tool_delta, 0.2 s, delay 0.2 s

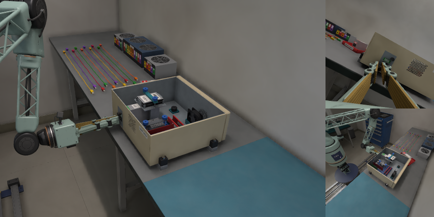R -182 667 980, 87 0 49, 46 -35 -81, 13. Base. Camera 1512, 2 52 85, 100 -5 0

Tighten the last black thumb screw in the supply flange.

R498506500500500574494 B500500500
